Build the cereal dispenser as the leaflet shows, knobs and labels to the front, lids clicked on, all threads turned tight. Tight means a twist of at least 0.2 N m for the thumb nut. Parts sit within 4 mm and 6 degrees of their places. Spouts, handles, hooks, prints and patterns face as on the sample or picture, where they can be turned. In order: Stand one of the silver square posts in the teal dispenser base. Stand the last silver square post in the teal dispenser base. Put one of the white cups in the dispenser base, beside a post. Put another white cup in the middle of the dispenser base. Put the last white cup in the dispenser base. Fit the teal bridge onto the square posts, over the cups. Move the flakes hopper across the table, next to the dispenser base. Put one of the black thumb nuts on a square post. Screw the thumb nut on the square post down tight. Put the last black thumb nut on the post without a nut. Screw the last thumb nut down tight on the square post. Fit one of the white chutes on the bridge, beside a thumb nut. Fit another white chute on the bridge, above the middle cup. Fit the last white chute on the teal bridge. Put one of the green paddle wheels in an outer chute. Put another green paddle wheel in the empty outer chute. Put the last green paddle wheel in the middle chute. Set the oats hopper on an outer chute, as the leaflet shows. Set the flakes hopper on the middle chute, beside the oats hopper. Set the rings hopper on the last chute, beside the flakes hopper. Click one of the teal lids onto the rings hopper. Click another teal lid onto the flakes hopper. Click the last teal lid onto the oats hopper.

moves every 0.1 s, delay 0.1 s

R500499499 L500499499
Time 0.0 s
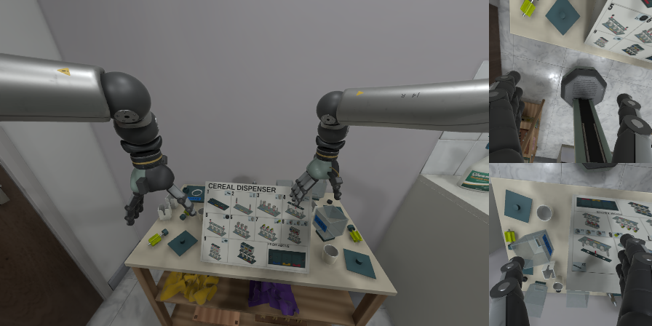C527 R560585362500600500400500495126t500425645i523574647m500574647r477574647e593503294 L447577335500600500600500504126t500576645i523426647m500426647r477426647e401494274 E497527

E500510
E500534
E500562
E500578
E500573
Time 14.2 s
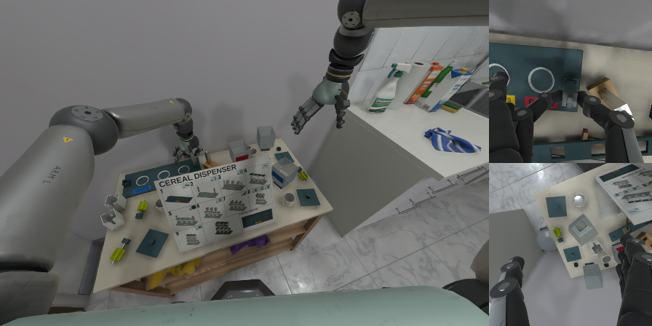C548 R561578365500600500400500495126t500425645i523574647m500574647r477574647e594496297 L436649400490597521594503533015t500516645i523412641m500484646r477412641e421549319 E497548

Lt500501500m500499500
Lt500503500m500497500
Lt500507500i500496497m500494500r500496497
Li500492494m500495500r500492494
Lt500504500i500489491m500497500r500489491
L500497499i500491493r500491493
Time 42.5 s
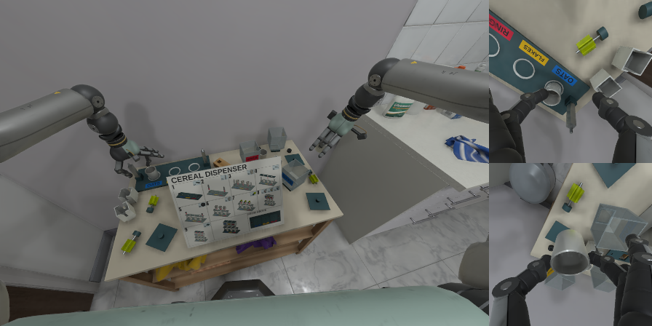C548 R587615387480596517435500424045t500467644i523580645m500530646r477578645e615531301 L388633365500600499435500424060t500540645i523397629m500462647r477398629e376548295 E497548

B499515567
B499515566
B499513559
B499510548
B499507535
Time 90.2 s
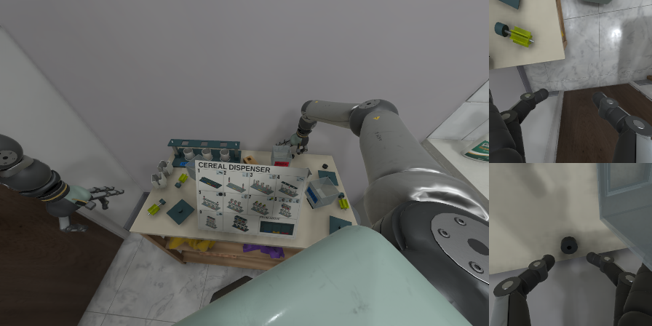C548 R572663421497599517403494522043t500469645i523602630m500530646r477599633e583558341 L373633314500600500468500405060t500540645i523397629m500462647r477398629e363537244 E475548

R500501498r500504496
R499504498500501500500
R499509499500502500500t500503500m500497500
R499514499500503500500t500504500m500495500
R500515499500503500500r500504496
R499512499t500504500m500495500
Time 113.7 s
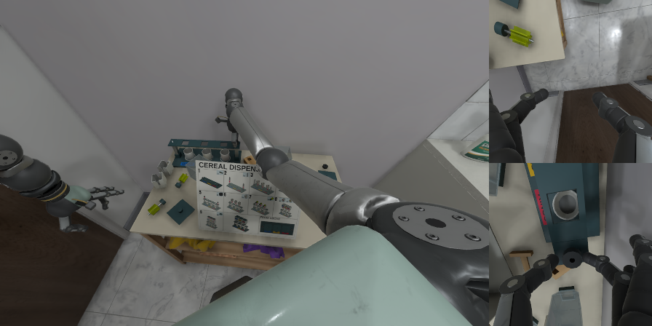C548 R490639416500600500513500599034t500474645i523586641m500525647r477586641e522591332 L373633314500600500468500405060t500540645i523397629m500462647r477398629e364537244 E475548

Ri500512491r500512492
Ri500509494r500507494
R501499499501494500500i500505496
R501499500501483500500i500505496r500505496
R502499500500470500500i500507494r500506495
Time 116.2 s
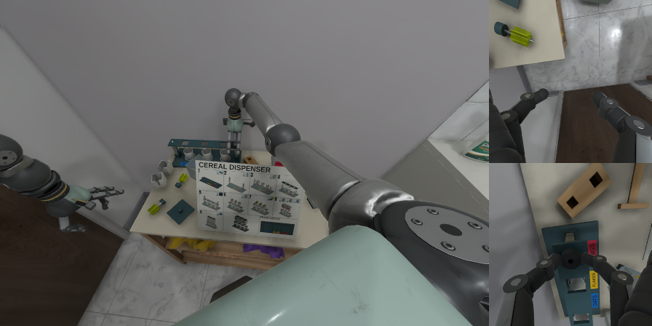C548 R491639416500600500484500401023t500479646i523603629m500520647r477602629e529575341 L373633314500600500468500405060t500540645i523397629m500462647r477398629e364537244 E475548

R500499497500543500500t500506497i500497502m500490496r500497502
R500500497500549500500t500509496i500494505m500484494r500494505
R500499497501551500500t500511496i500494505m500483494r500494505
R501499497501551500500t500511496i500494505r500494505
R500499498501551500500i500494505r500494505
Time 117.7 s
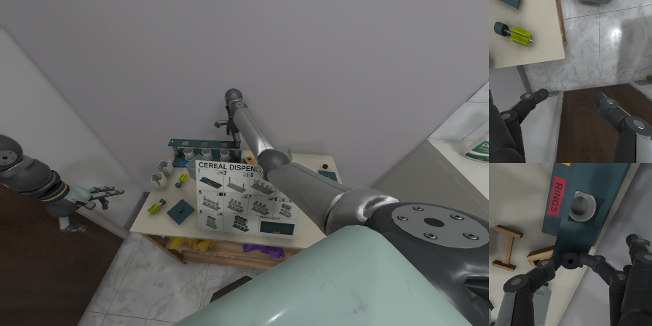C548 R490639416500600500479500598021t500480645i523580645m500519646r477582643e524592332 L373633314500600500468500405060t500540645i523397629m500462647r477398629e364537244 E475548

R502498499500546500500
R501498498500535500500
R501499498500522500500
R501499498500509500500
hold
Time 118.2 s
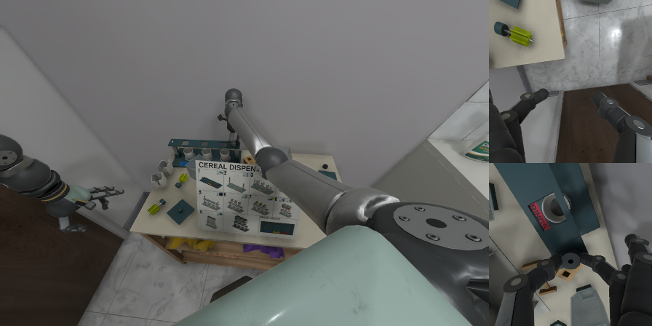C548 R490639416500600500543500590021t500480645i523579645m500519646r477581644e522590332 L373633314500600500468500405060t500540645i523397629m500462647r477398629e364537244 E475548

R501499498500500500500
hold
Rt500506498m500492497
Rt500499500m500499500
Rm500501500
R502499499t500499500
Rt500499500m500501500
Rt500499500
Rt500495500i500502499m500505500r500501499
Rt500494500i500512493m500506500r500511493
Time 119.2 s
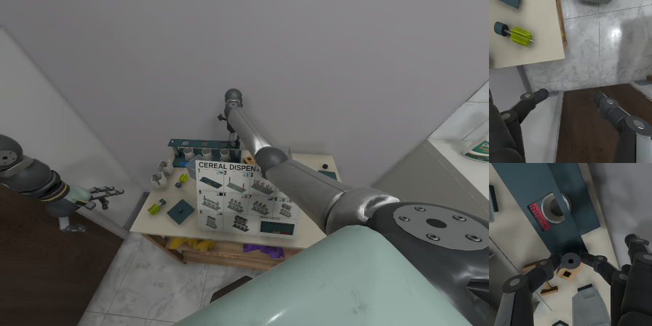C548 R490639416500600500543500590026t500478645i523579645m500521647r477581644e522590332 L373633314500600500468500405060t500540645i523397629m500462647r477398629e364537244 E475548

Ri500516490m500505500r500516490
Ri500516490m500502500
Ri500512492r500512491
Ri500505497
R502498499500494500500i500510492r500505495
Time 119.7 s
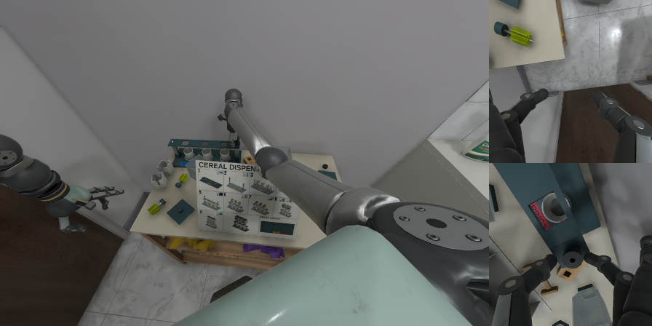C548 R490639416500600500543500590036t500472645i523593637m500526647r477598633e522590332 L373633314500600500468500405060t500540645i523397629m500462647r477398629e364537244 E475548

R502498500500484500500i500511490r500503497
R501499500500472500500i500512489
R500499501501459500500i500514487
R501499501501451500500i500512489
R501499501500449501500i500509491r500506496
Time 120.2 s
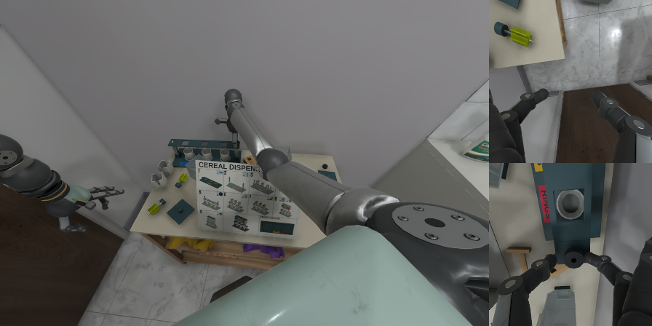C548 R490639416501600500496500600036t500472645i523601630m500526647r477596634e523591332 L373633314500600500468500405060t500540645i523397629m500462647r477398629e364537244 E475548

R501498501500449501500i500503497r500509493
R501498500500449500500i500499501r500509493
R502499499500448500500
R502499498499449500500i500499501r500500499
R502499498499450500500r500498501
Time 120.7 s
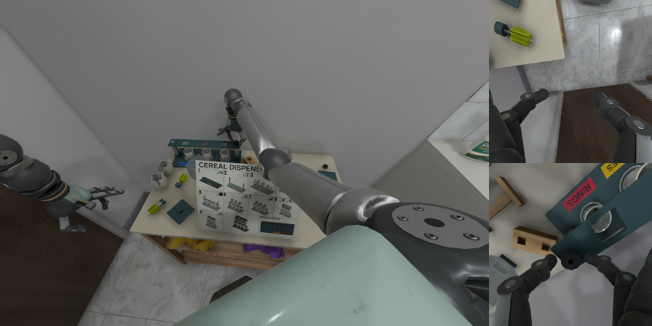C548 R490639416500600500416500555036t500472645i523603628m500526647r477605627e524592332 L373633314500600500468500405060t500540645i523397629m500462647r477398629e364537244 E475548

R502498498500450500500i500499500r500499501
R502499498500451500500r500503498
R502499499499450500500e503486508
R502499499499450500500r500501499
R501499498499450500500i500502498
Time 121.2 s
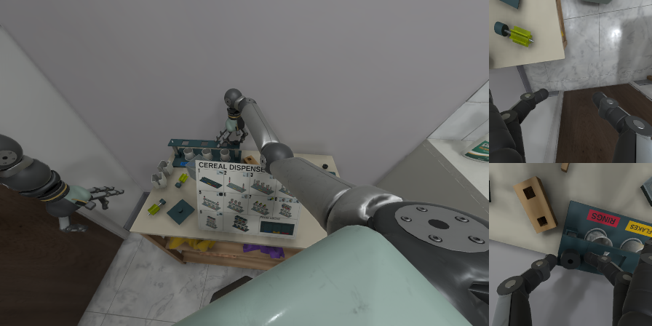C548 R490639416501600500407501465036t500472645i523599633m500526647r477603629e526588335 L373633314500600500468500405060t500540645i523397629m500462647r477398629e364537244 E475548

R501499498500450501500
R503499498500450500500i500502498
R503499498499455500500t500504500i500505496m500496500
R502498498499465500500t500505500m500495500
R502499498500479500500t500505500m500495500
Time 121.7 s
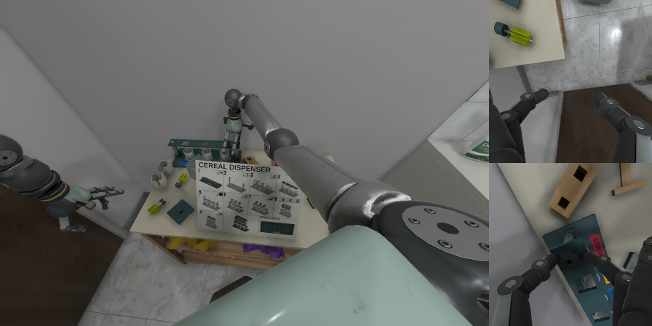C548 R491639416500600500468500405033t500473645i523598633m500525647r477603629e528578340 L373633314500600500468500405060t500540645i523397629m500462647r477398629e364537244 E475548

R501499498500491500500t500505500m500495500
R501498498500504501500t500505500m500495500
R501498498500516501500t500505500m500495500
R500499497500529500500t500502499m500496499
R500499497500542500500t500506497i500499501m500490496r500497502
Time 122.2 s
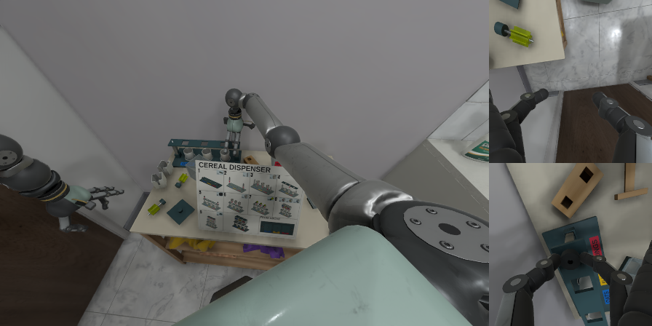C548 R491639416500600500465500406024t500478646i523602630m500520647r477603629e529577340 L373633314500600500468500405060t500540645i523397629m500462647r477398629e364537244 E475548

R500499497501549500500t500510496i500496504m500485494r500494505
R501498497501552500500t500511496i500493506m500484494r500494505
R501498497501552500500t500511496i500492506m500484494r500494505
R501498498500551500500i500493505r500494505
R500498498500551500500i500494504r500493505
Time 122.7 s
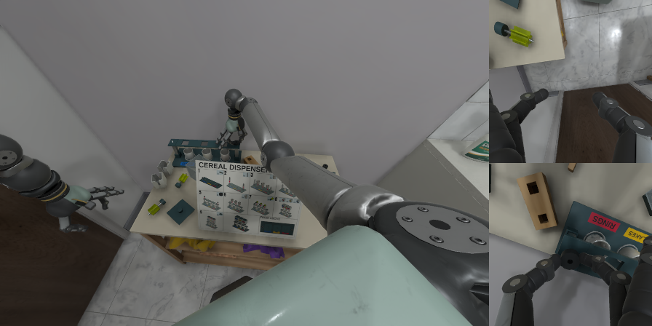C548 R490639415500600500404500472021t500479645i523594636m500518646r477596635e526586336 L373633313500600500468500405060t500540645i523397629m500462647r477398629e364537244 E475548

R500498499501550500500i500493504r500493504
R501499499501550500500i500493504r500494504
R501499499501551500500i500493504r500493504
R501498498500552500500i500493504r500493504
R501498499500552500500
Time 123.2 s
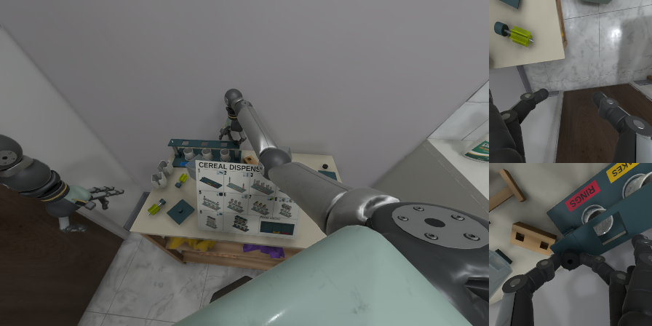C548 R490639416500600500422500563021t500479644i523585642m500518646r477586642e524591332 L373633314500600500468500405060t500540645i523397629m500462647r477398629e364537244 E475548

R501498499501551500500
R501498499501551500500i500498501r500497501
R502499499500551500500
R502499499500552500500
R501498498500546500500i500499500r500498501
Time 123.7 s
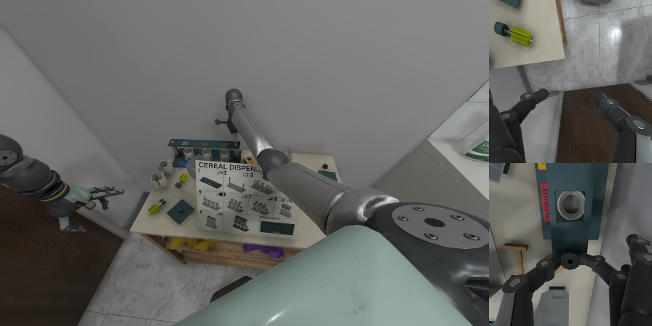C548 R490639416500600500508500600021t500479645i523580644m500518646r477580644e523592332 L373633314500600500468500405060t500540645i523397629m500462647r477398629e364537244 E475548

R501498498500535500500
R501498498500522500500
R501498498500510500500t500509497i500498501m500487495
Rt500506498m500492497r500499500
Rt500505499i500501499m500493498r500502499
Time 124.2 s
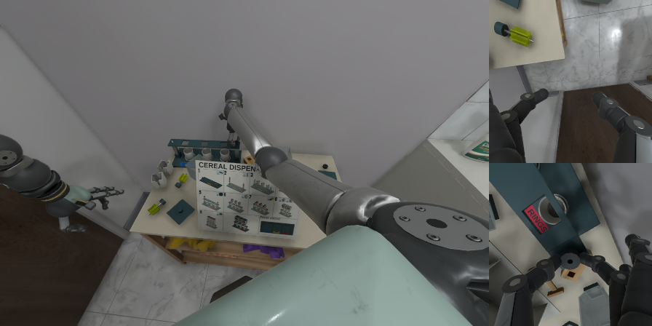C548 R490639416500600500552500585021t500479645i523578645m500518646r477578645e522590332 L373633313500600500468500405060t500540645i523397629m500462647r477398629e364537244 E475548

Ri500504498r500504498
Ri500505498r500505498
Rt500504499i500503499m500494498r500503499
Rt500501499i500498501m500498499r500499500
Rt500499500i500496502m500501500r500496501
Rr500497501
Rt500499500
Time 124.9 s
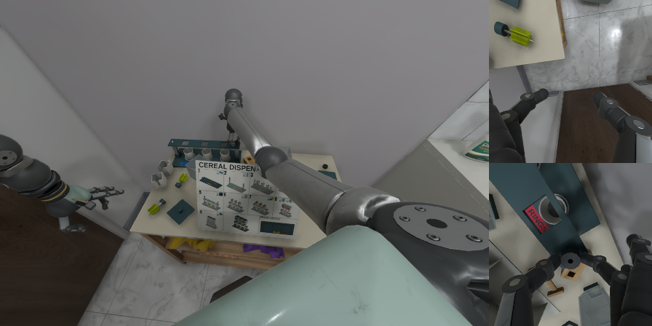C548 R490639416500600500552500586025t500478645i523579645m500521647r477579644e522590332 L373633314500600500468500405060t500540645i523397629m500462647r477398629e364537244 E475548

Rt500499500i500499500m500501500
R502499499t500497500m500503500
Rt500495500i500508496m500506500r500508496
Ri500514492m500505500r500515491
Ri500514492r500516490
Ri500513491m500501500r500515490
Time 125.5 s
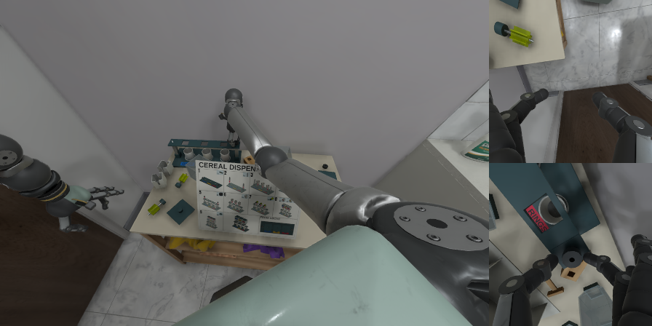C548 R490639416500600500552500586034t500473645i523587640m500526647r477588639e522589333 L373633314500600500468500405060t500540645i523397629m500462647r477398629e364537244 E475548

Ri500511492r500510493
R501499498500498500500i500509493
R501499499500489500500i500505496r500503497
R501499500501478500500i500506495r500502498
R501499500501464500500i500508494r500502498
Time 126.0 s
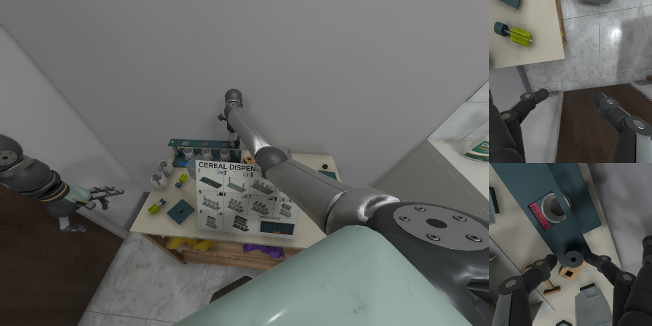C548 R490639416500600500542500591036t500473645i523594636m500526647r477601631e522590333 L373633314500600500468500405060t500540645i523397629m500462647r477398629e364537244 E475548

R501499500500453500500i500509493
R501499500500449500500i500510492
R501499501500447500500i500509492r500506496
R502499501500447500500i500502498r500509493
R502499500500448501500i500499501r500508493
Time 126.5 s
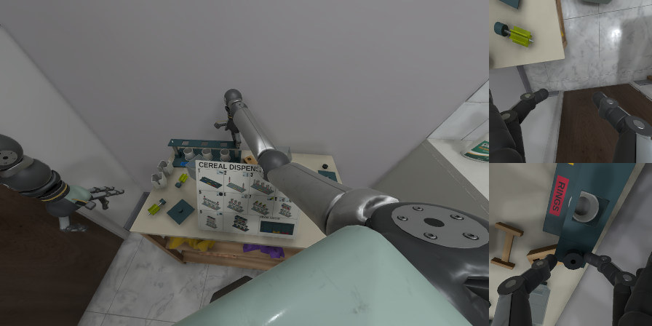C548 R490639416501600500458500591036t500473645i523605626m500526647r477598633e523592332 L373633314500600500468500405060t500540645i523397629m500462647r477398629e364537244 E475548

R502499499499448500500
R502499498499448500500r500501499
R502498498500450500500i500499500r500502498
R502499498500450500500
R502499498499449500500i500500499r500502498
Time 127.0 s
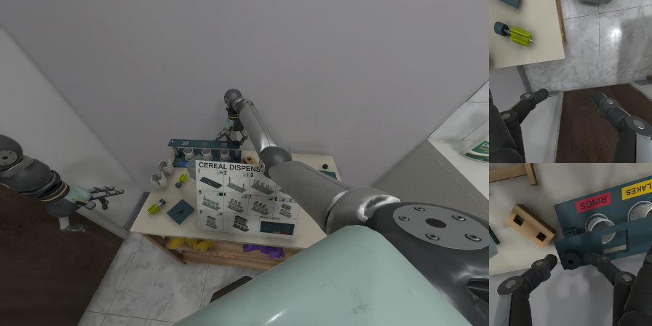C548 R490639416501600500401501517036t500473645i523602630m500526647r477601630e525590333 L373633314500600500468500405060t500540645i523397629m500462647r477398629e364537244 E475548

R502499499499449500500i500504496
R501499499499449500500i500504496e504483509
R501499498499450501500
R502499498500450500500i500504496
R503498498500451500500t500502500i500503497m500498500r500501499
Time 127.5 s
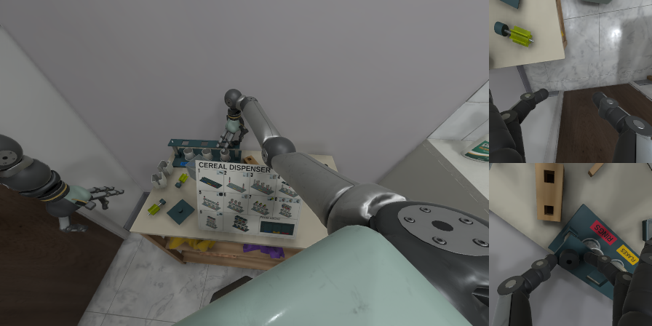C548 R490639416500600500430500429036t500473645i523599632m500526647r477601630e527584337 L373633314500600500468500405060t500540645i523397629m500462647r477398629e364537244 E475548

R502499498499459500500t500505500i500504497m500494500
R502499498499471500500
R502498498500485500500t500505500m500494500r500502498
Rt500505500m500494500
Rt500501500m500494500
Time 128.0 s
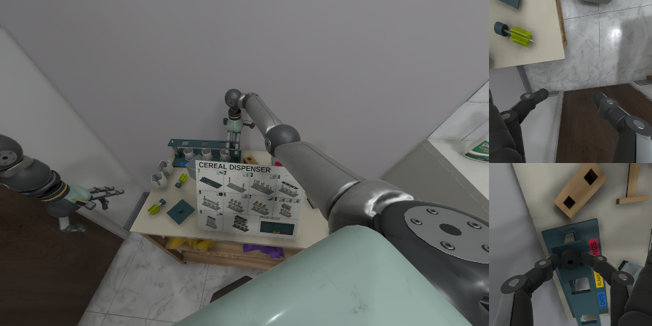C548 R491639416500600500479500402026t500477645i523602630m500521647r477600631e529576341 L373633314500600500468500405060t500540645i523397629m500462647r477398629e364537244 E475548

Rt500504499m500494498
Rt500510496i500497503m500485494r500499500
Rt500517493i500494505m500477489r500497503
Rt500518492i500494505m500476488r500494505
R500498497t500519493i500494505m500475488r500494504
Ri500494505m500474488r500494504
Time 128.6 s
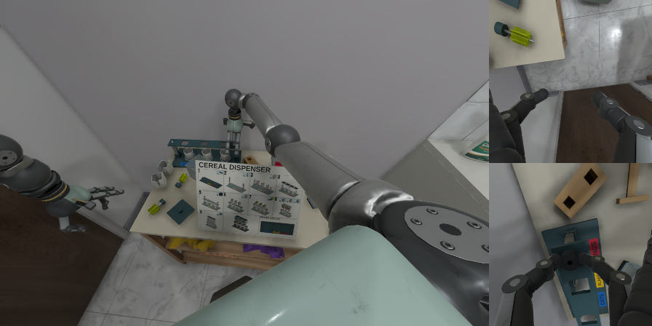C548 R491639416500600500478500402020t500479644i523598633m500517646r477596635e529576341 L373633314500600500468500405060t500540645i523397629m500462647r477398629e364537244 E475548

R501498497i500494505r500496503
Ri500494504r500494504
Rt500519492i500496503m500473487
Ri500497502r500498501
R501498498500505501500t500516494i500497502m500476490r500499501
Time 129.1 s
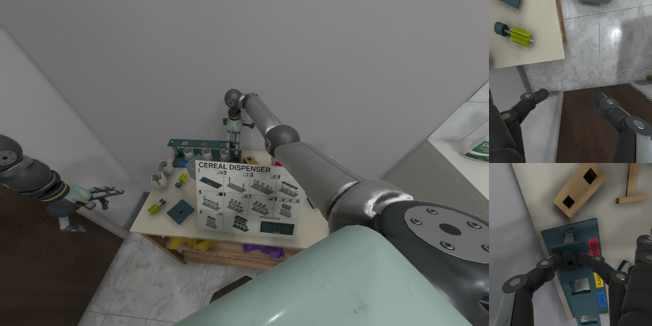C548 R490639415500600500478500402020t500479644i523590639m500517646r477587641e529576340 L373633314500600500468500405060t500540645i523397629m500462647r477398629e364537244 E475548

R501498498500515501500t500515495i500499501m500478491r500498501
R501498497500528500500t500514495i500499500m500480492r500498501
R501498497501540500500t500513495m500481492r500500499
R500498497501547500500t500512496i500501500m500482493r500499500
R500498498500549500500r500497501
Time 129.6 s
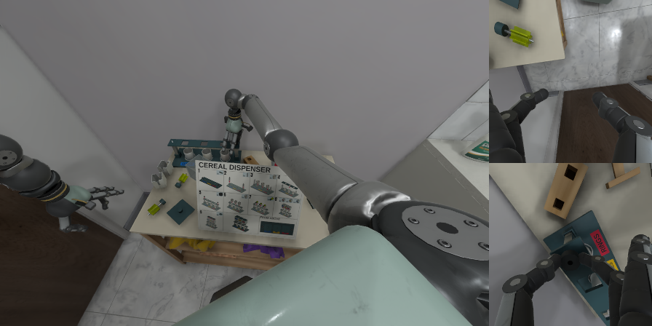C548 R490639415500600500435500424020t500479645i523585643m500518646r477585642e527582338 L373633314500600500468500405060t500540645i523397629m500462647r477398629e364537244 E475548

R500498498500549500500m500483493r500495503
R501499498501549500500i500501499r500495503
R501499498501549500500t500511496i500498501r500496502
R501498498501549500500i500496502r500498500
R501498498500549500500
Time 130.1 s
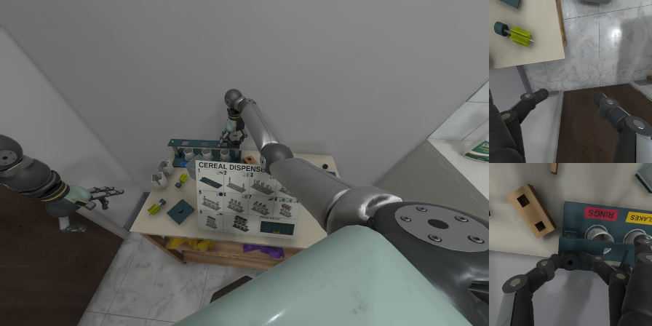C548 R490639416500600500400500498021t500479645i523587641m500518646r477580645e525589334 L373633314500600500468500405060t500540645i523397629m500462647r477398629e364537244 E475548

R501498499500549500500i500496502m500484494r500499500
R501499499501543500500i500496502
R501498499501534500500
R501498499500521500500i500497501
R502498499500509500500
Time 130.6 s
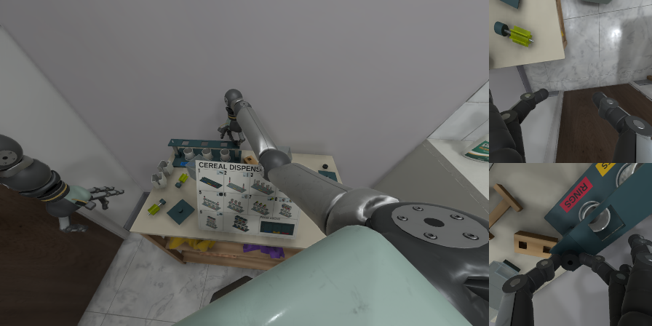C548 R490639416500600500431500572021t500479645i523582644m500518646r477578645e524592332 L373633314500600500468500405060t500540645i523397629m500462647r477398629e364537244 E475548

Ri500497501
hold
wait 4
R502498499
hold
hold
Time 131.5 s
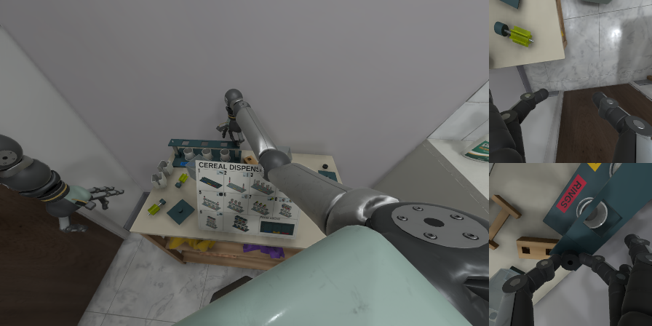C548 R490639416500600500436500577021t500479645i523578645m500518646r477578645e524592332 L373633314500600500468500405060t500540645i523397629m500462647r477398629e364537244 E475548

hold
Rt500506498m500492497
Rt500499500m500499500
Rm500501500
Rt500499500
Rt500499500
R501499499m500500499
Rt500495500i500502499m500505500r500502499
Rt500494500i500512494m500507500r500512494
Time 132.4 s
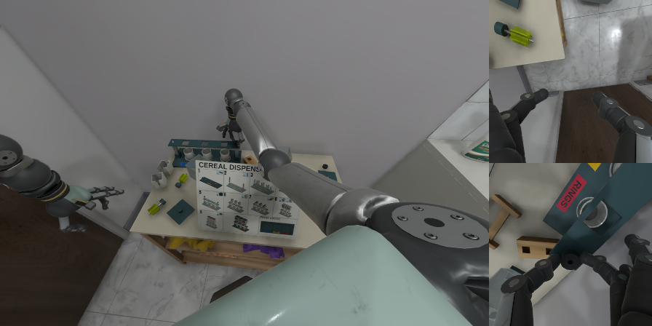C548 R490639416500600500436500577025t500477645i523578645m500520647r477578645e524592332 L373633314500600500468500405060t500540645i523397629m500462647r477398629e364537244 E475548

Rt500495500i500514492m500506500r500517491
Rt500498500i500514492m500503500r500516490
Ri500513491r500512491
Ri500511492r500508493
R501499498500494500500r500509492
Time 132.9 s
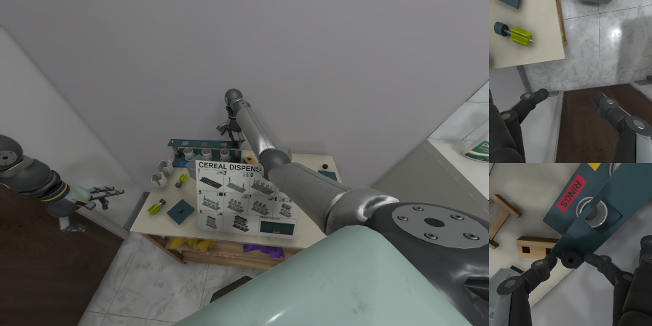C548 R490639416500600500437500577037t500472645i523596635m500527647r477595636e524592332 L373633314500600500468500405060t500540645i523397629m500462647r477398629e364537244 E475548

R501499498500484500500
R501499499500471500500i500502498
R502499499500458500500i500502498r500504496
R502499498500451500500r500504496
R502499498500449500500i500503497
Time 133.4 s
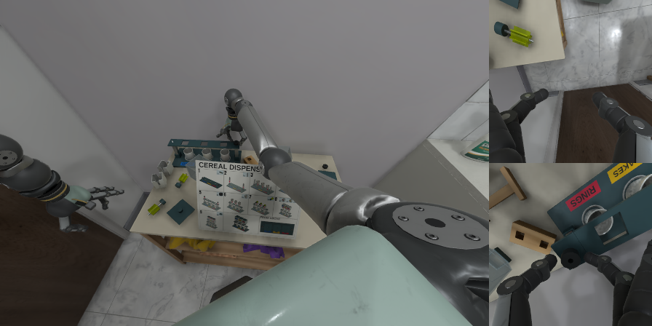C548 R490639416500600500411500545037t500472645i523600631m500527647r477600632e525591333 L373633314500600500468500405060t500540645i523397629m500462647r477398629e364537244 E475548

R502499499499449500500r500504496
R502499499499449500500
R502499498500448500500
R502499498500449500500e505482509
R502498498499449500500
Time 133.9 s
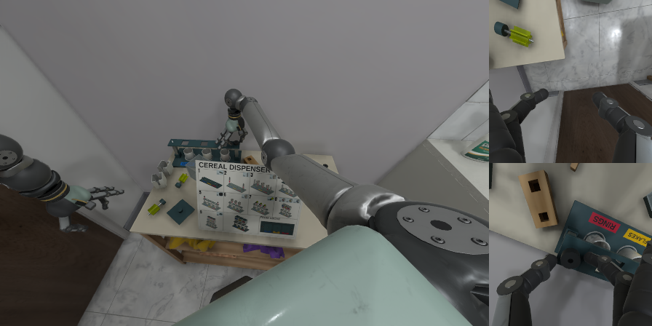C548 R490639416500600501413500451037t500472645i523600631m500527647r477600632e527585337 L373633314500600500468500405060t500540645i523397629m500462647r477398629e364537244 E475548

R502498498499449500500
R502499498499449500500
R502499499500449500500
R502498498500454500500t500504500i500502498m500496500r500503497e501487504
R502498498500465500500t500505500m500495500
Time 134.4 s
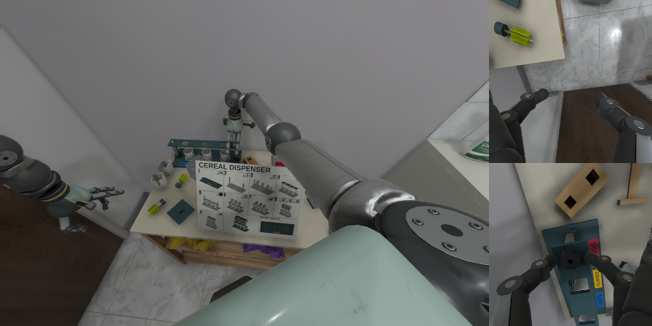C548 R491639416500600500499500400036t500472645i523600631m500526647r477600632e529572342 L373633314500600500468500405060t500540645i523397629m500462647r477398629e364537244 E475548

R501499498500478500500t500505500m500495500
R501499498500490500500t500505500m500495500
Rt500505500i500503497m500495500
Rt500505500m500495500
Rt500501500m500498500
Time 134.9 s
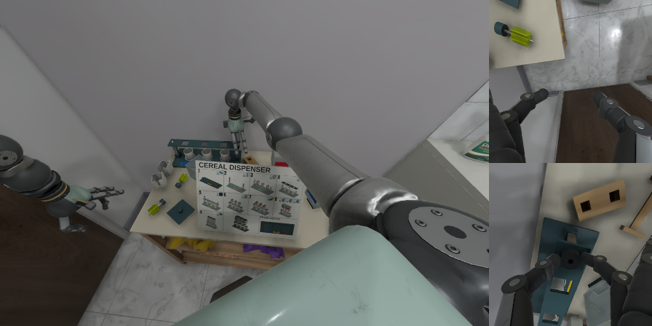C548 R491639416500600500527500404024t500478645i523599632m500520647r477599632e529571342 L373633314500600500468500405060t500540645i523397629m500462647r477398629e364537244 E475548

R502499497t500507497i500502498m500488495r500502498
R502499497500502500500t500514494i500499501m500478490r500499501
R501499497500512501500t500519492i500496503m500471486r500496503
R501499496500524501500i500494504m500473487r500495504
R501499496500538500500t500519492i500494504m500473487r500494504
R501499496500549500500i500493504r500494505
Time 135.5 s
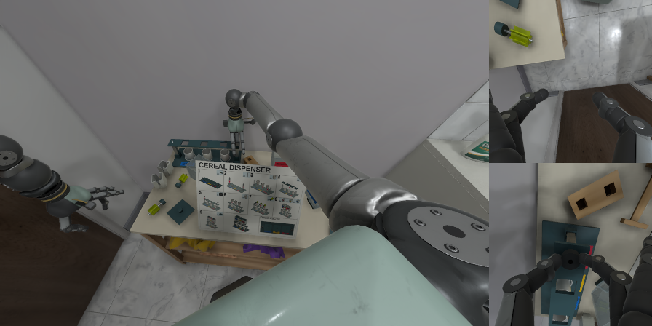C548 R491640416500600500509500400020t500480645i523595636m500518646r477595636e529572342 L373633314500600500468500405060t500540645i523397629m500462647r477398629e364537244 E475548

R500499497500554500500i500493504e496519493
R500499497500555500500i500493504r500494504
R500499497501555500500i500493504
R501499497501553500500i500493504r500497502
R500498497500545500500i500493503
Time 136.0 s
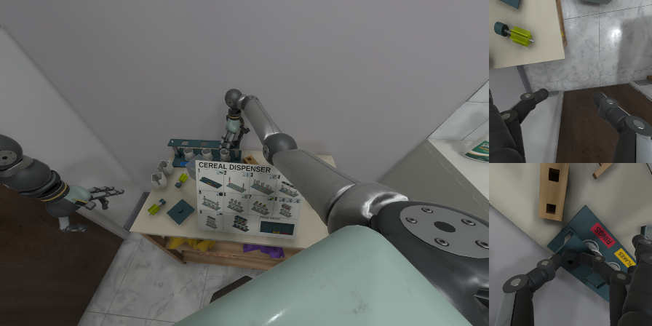C548 R490639416500600500422500437020t500480644i523585642m500518646r477587641e527583338 L373633314500600500468500405060t500540645i523397629m500462647r477398629e364537244 E475548

R501498498500538500500
R501499499501535500500
R500499498501534500500
R501498498500534500500
R501498499500534500500
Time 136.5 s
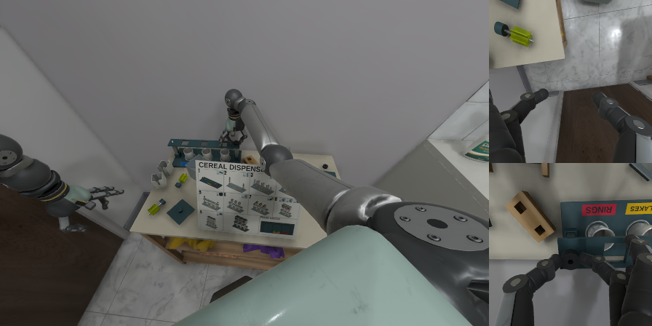C548 R490640415500600500400500508020t500480644i523578645m500518646r477586642e525590334 L373633314500600500468500405060t500540645i523397629m500462647r477398629e364537244 E475548

R501499499501534500500
R501499498501533500500
R501499498500531500500
R501498499500527500500
R501498499500516500500
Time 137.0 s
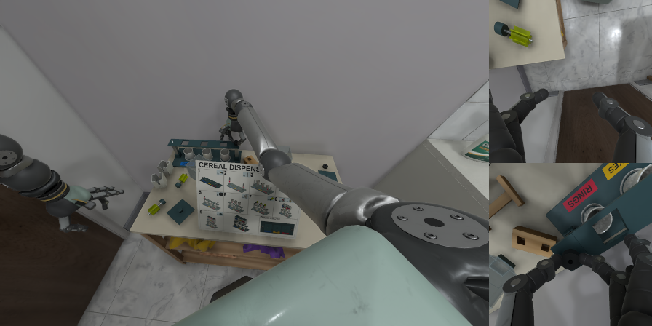C548 R490640416499600500424500565020t500480644i523578645m500518646r477586642e524592332 L373633314500600500468500405060t500540645i523397629m500462647r477398629e364537244 E475548

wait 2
Rt500514495m500479492
Rt500505499m500492498
Rt500499500m500501500
hold
Rt500499499
Rm500500499
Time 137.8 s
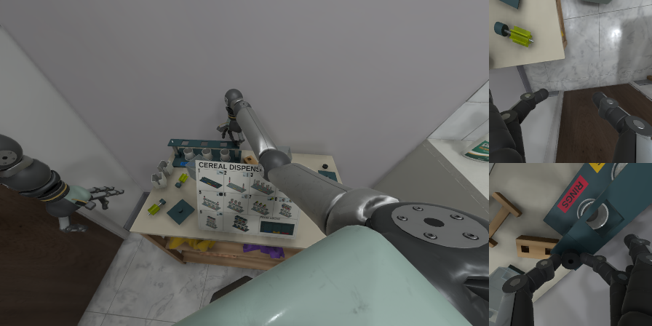C548 R490639416500600500434500575024t500478645i523578645m500520646r477586642e524592332 L373633314500600500468500405060t500540645i523397629m500462647r477398629e364537244 E475548

Rt500497500i500502499m500502500r500501499
Rt500494500i500509496m500506500r500506496
Ri500513493m500506500r500509494
Ri500517490m500504500r500510493
R502499499500499500500i500515490r500511492
R502499499500490500500i500512492r500508493
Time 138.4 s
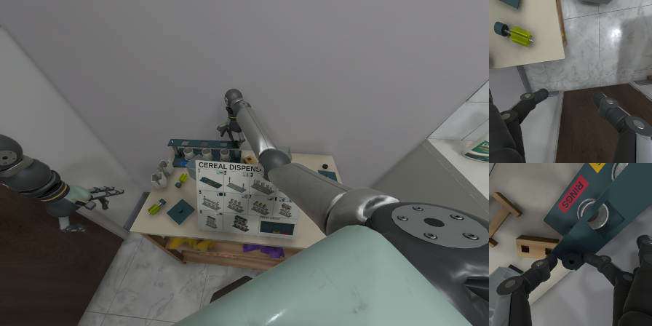C548 R490639416500600500434500575036t500473645i523593637m500526646r477595636e524592332 L373633314500600500468500405060t500540645i523397629m500462647r477398629e364537244 E475548

R501499498500478500500r500504496
R501499498500464500500i500503497r500504497
R501499498500453500500i500502498
R502499499500449500500
R502500499500449500500i500503498
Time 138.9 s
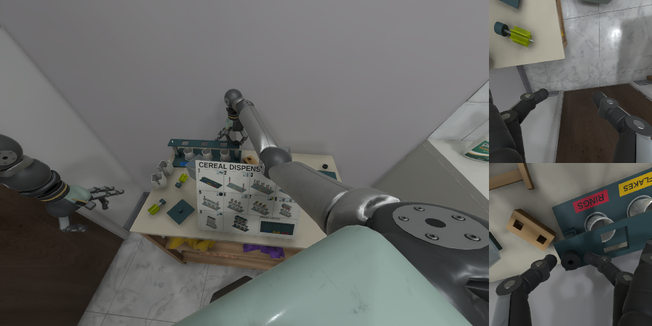C548 R490639415500600500403500524036t500472644i523600632m500526646r477602629e525591333 L373633314500600500468500405060t500540645i523397629m500462647r477398629e364537244 E475548

R502499498500449500500i500504496
R502498498499450500500i500502498
R502499498499449500500
R502499499500449500500
R502499498500449500500
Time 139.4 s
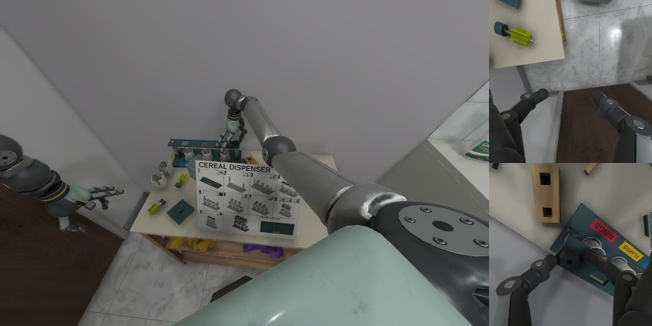C548 R490640415500600500426500433036t500472644i523603629m500526646r477603629e527583337 L373633314500600500468500405060t500540645i523397629m500462647r477398629e364537244 E475548

R502498498499449500500
R502498498499449500500
R502498498500451500500t500501500m500499500
R502499498500460500500t500504500m500496500
R502499498499471500500
